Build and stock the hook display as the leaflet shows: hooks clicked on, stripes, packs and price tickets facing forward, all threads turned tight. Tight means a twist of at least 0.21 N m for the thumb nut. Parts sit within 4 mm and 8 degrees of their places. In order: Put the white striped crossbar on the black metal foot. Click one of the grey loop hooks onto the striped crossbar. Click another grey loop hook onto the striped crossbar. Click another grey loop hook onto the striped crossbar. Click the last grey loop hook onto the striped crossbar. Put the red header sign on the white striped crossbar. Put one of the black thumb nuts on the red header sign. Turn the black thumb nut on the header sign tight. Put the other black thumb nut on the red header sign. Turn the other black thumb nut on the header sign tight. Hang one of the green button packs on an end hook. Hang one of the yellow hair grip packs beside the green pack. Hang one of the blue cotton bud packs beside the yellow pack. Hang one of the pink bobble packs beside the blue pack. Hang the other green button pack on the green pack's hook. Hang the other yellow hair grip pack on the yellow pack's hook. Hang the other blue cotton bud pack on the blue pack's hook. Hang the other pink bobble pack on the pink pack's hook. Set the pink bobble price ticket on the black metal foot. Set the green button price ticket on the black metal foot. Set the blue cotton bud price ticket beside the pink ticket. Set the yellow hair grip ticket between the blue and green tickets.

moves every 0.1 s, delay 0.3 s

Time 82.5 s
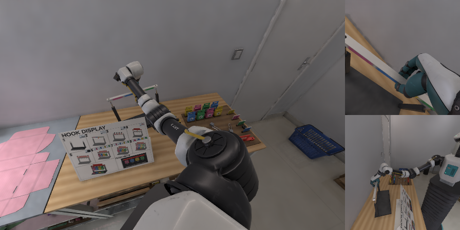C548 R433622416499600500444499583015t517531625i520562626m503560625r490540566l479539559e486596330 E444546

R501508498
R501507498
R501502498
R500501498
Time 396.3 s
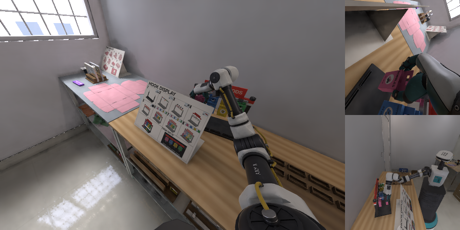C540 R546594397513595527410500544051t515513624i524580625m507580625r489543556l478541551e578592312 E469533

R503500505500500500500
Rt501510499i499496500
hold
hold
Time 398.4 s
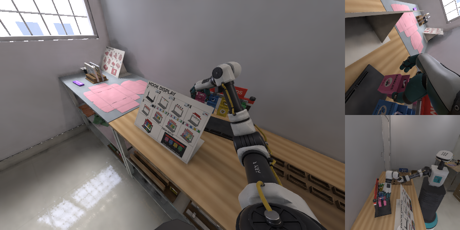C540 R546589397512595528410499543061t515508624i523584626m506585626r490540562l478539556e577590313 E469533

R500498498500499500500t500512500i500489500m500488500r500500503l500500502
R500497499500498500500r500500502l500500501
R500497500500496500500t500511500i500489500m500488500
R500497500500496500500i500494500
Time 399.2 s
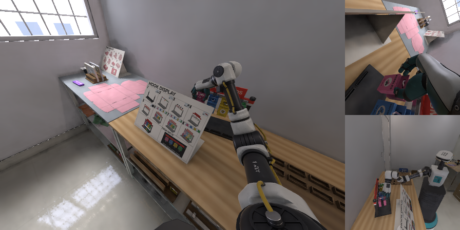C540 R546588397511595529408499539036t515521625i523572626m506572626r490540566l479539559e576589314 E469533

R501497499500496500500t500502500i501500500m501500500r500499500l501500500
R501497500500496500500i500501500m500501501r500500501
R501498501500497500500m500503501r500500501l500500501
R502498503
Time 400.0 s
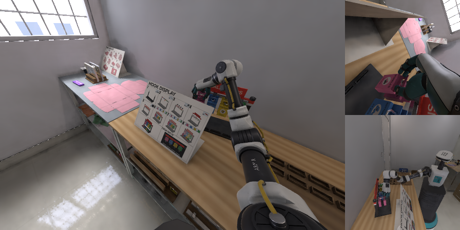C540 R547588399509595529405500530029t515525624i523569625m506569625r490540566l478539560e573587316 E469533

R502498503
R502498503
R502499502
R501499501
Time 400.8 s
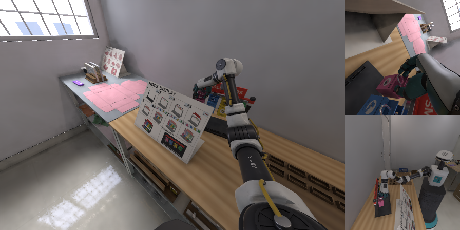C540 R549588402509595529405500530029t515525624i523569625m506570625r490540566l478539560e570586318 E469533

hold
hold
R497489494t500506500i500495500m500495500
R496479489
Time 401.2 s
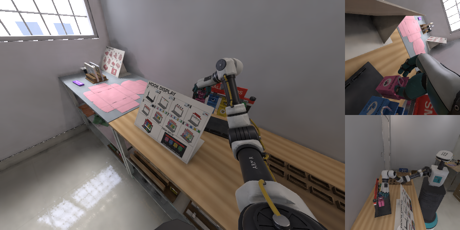C540 R548587401509595529405500530029t515525624i523569625m506570625r490540566l478539560e571586318 E469533

R499472483496503505500i500494500m500495500
R504473479491507511500t500501500i500499500m500499500
R509479479488510515500t500508498i500496499m500496499r500500499l501500499
R511487481486511517500t500500499i500499500m500499500r500500499l501500500
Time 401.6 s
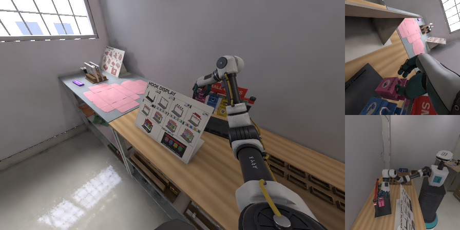C540 R547582398508595529405499530021t515530624i523565626m506565625r490540566l478539560e572584318 E469533

R512493485485512518500t501509497i499495498m500495498l501500499
R511498487484512517500t501515495i499492498m500492497r500500497l500500497
R510502490486510515500t502519494i499490497m500491496l501500497
R509504492488509513500t501515495i499492498r500500497
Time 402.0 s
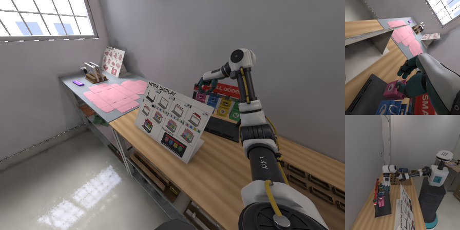C540 R550575390490599511412486545014t515534623i524562625m506563625r490540566l479539559e585579312 E469533

R508505494490507511500t499486505i501506502m500506503r500500502l500500502
R507505496492506509500r500500502
R504503498495503505500
Rr500500502l500500501
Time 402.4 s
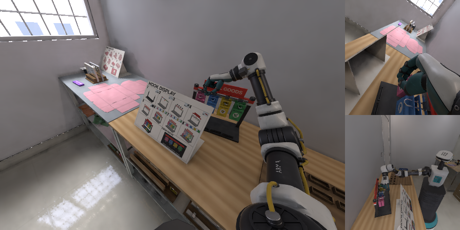C540 R553577386469595495424479561000t516547620i523556624m506555622r490540563l479539557e595574305 E469533

R498499498500500500500r500500501
hold
R500498498
hold
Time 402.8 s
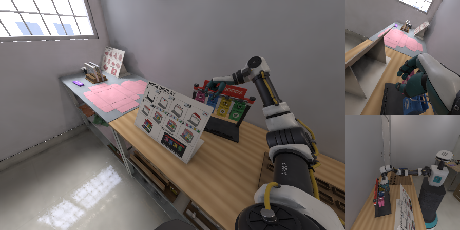C540 R555578385463592490428478565014t515532625i524561625m506562625r490540566l479539559e596574304 E469533

B499500493
B499499480
B498498465
B497498452
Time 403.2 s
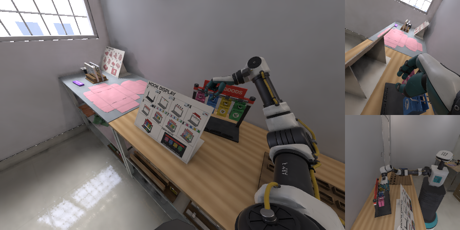C540 R555578385463592490428478565015t515532625i524562625m506562625r490540566l479539559e597574303 E469533

B496498442
B495498433
B495498430
B495497428
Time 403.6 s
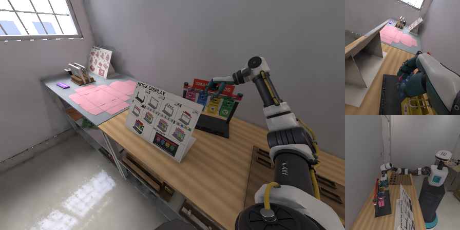C540 R555578385463592490428478565015t515532625i524562625m506562625r490540566l479539559e599573301 E469533

B495497429
B496498434
B496498443
B497498455
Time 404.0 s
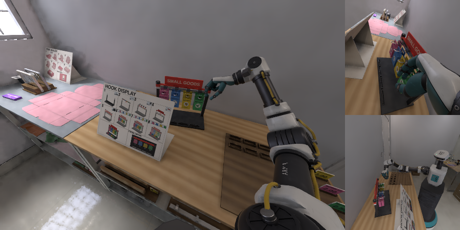C540 R555578385463592490428478565015t515532625i524562625m506562625r490540566l479539559e599574301 E469533

B498499467
B499500481
B499499491
B500499488
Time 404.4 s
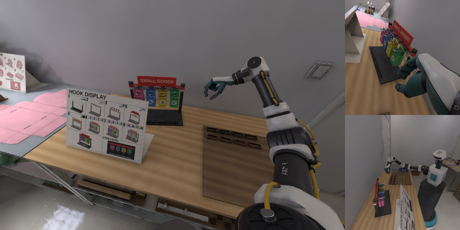C540 R554578385463592490428478565015t515532625i524562625m506562625r490540566l479539559e597574303 E469533

B499498475
B498497460
B498497448
B498496440
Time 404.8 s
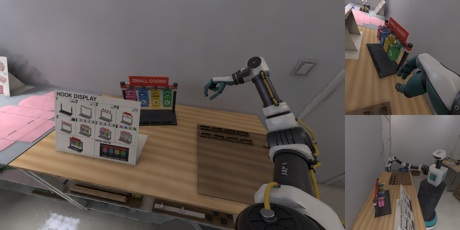C540 R555579385463593490428478565015t515532625i524562625m506562625r490540566l479539559e598574302 E469533

B497496433
B497496428
B497495427
B497495430
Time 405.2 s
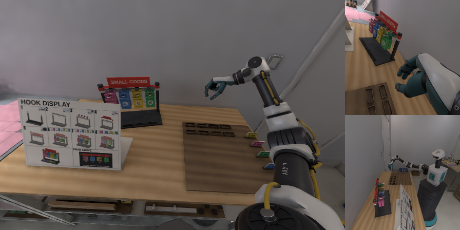C540 R555578385463593490428478565015t515532625i524562625m506562625r490540566l479539559e599574301 E469533

B498496437
B498497445
B498497457
B499498470
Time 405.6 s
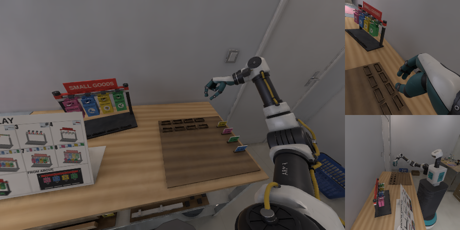C540 R555578385463592490428478565015t515532625i524562625m506562625r490540566l479539559e598574301 E469533

B500499484
hold
hold
hold
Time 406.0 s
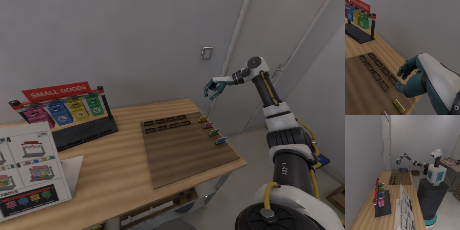C540 R554578385463592490428478565015t515532625i524562625m506562625r490540566l479539559e596574304 E469533

hold
R501499498
R504507499496503503500
R507516501492506507500
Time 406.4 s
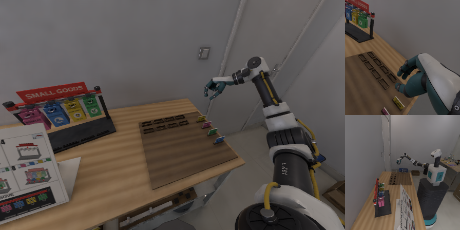C540 R554578385463592490428478565015t515532625i524562625m506562625r490540566l479539559e597574304 E469533

R511527502488508511500
R515534502486511514500
R517541501483514516500
R518543499482516516500
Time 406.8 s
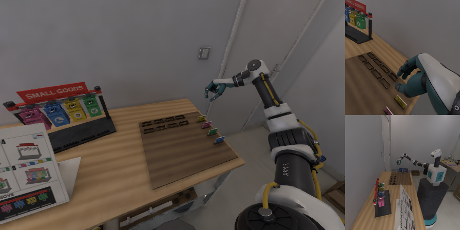C540 R556583386456589485433479571015t515532625i524562625m506562625r490540566l479539559e599574302 E469533

R517542497483515516500
R516539496485515515500
R513534495487513513500
R510528495489511510500
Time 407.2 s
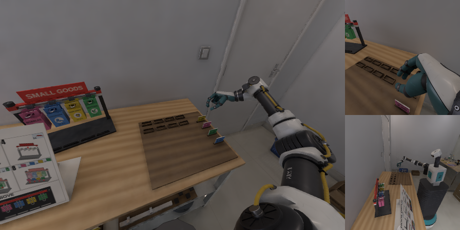C540 R562601386434571477453485587015t515532625i524562625m506562625r490540566l479539559e602574297 E469533

R505523496494507506500
R501518497
R499510497
hold
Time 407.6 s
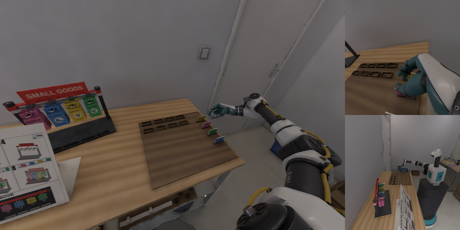C540 R567615386418553479472495596015t515532625i524562625m506562625r490540566l479539559e603577295 E469533

hold
hold
hold
hold
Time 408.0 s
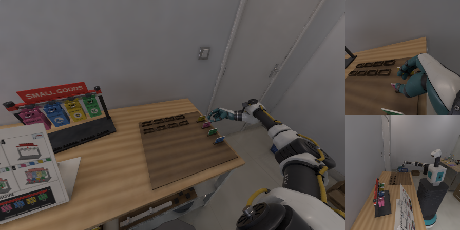C540 R567619386418553479473495596015t515532625i524562625m506562625r490540566l479539559e603579295 E469533

R499497497
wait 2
R500498497
hold
R500499498
R499507498499499500500
R498516498
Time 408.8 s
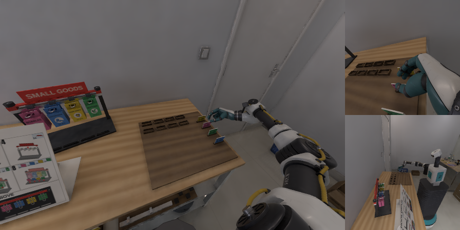C540 R567619385418553479473495596015t515532625i524562625m506562625r490540566l479539559e603579295 E469533

R498518498
R499514498
R499507497
R499501497
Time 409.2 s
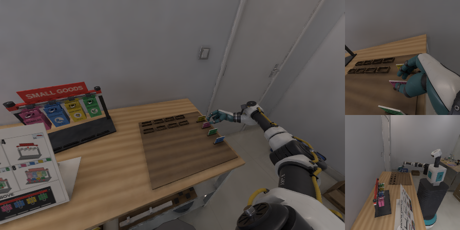C540 R567625385418553478472496596015t515532625i524562625m506562625r490540566l479539559e600584296 E469533

hold
hold
Rt500506500i500495500m500495500
hold
Rt500506500i500495500m500495500
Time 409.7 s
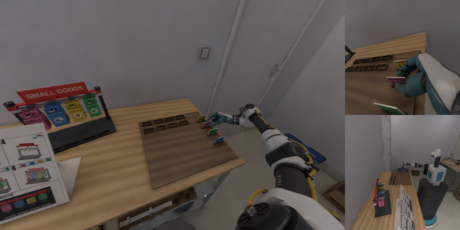C540 R567627385418553478472496596015t515532625i524562625m506562625r490540566l479539559e599586296 E469533

Rt500506500i500495500m500495500
Rt500506500i500495500m500495500
Ri500495500m500495500
R499491498t500505498i499498499m500499499
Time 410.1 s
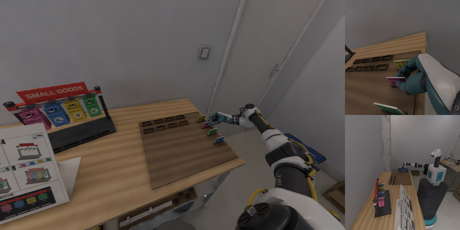C540 R567627385418553478472496596003t515538625i524556626m506556625r490540566l479539559e599586296 E469533

R498480498t501511496i499496498m500497497r500501498l500501499
R493466498497499498500t501516493i498495497m499495496r500500497l501500497
R483456498493499495500t501516494i498494497m499493496
R474449496489499493500i498492497r500500497l501501497
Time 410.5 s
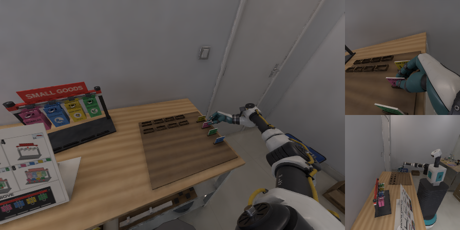C540 R567624385418553478472496596000t515540625i524554626m506555625r490540566l479539559e600584296 E469533

R467445495488501492500r500500497l501501497
R464444493488503491500t502514495
R462445488488504491500r500500497l500500498
R463450485489506493500
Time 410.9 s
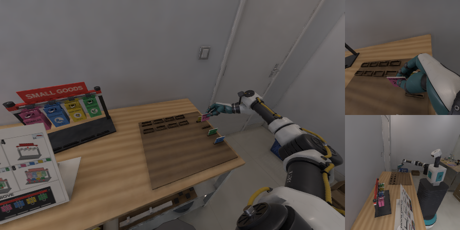C540 R558605385423556470471512595000t515541624i523554625m506555625r490540562l479540555e604572295 E469533

R465457483490507494500m500493497r500501497l500500498
R469468483491507495500
R473479484492507497500
R480488487495505499500r499501499l500501499
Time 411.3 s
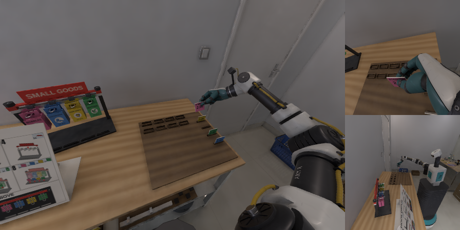C540 R542584379427560466481530593000t515541624i524554625m506554625r490540559l479540553e605565296 E469533

R490494492497502500500
hold
Rr500501499l500501499
hold
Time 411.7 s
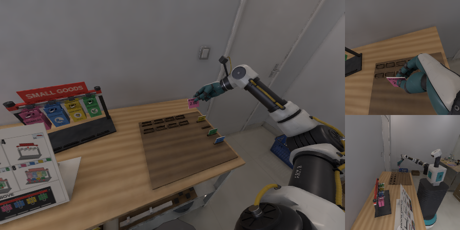C540 R534579375427560466489538592000t515541624i524554625m506554625r490541557l479541552e604566296 E469533

hold
hold
R499499499
hold
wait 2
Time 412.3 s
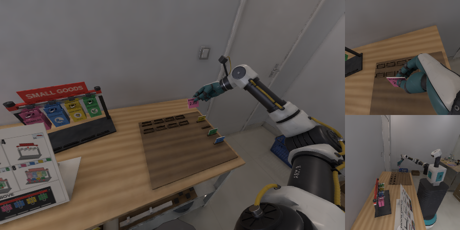C540 R534579375427559466489538592000t515541624i524554625m506554625r490542556l478542551e604567297 E469533

B500501500
B502509500
B505524500
R495497498 B507537499
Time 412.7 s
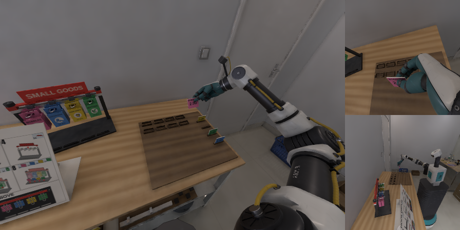C540 R534579375427559466488539592000t515541624i524554625m506554625r490542556l478542551e604567297 E469533

B507541500
B507536500
B505523500
R508501502500501500500 B502508502
